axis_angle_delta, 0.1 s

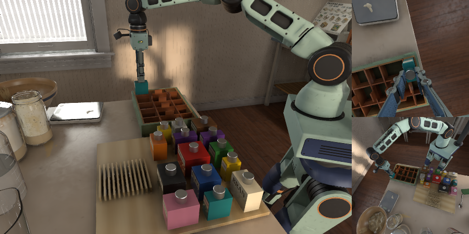R 678 -151 125, 0 0 -100, 50 -86 0, 25. Base. Camera 291 762 480, 21 -85 -49, -97 -25 2

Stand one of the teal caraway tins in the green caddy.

position: 0.0 0.0 -2.0; rotation: 0.09 -0.95 0.29 0.1; gripper: 0.1
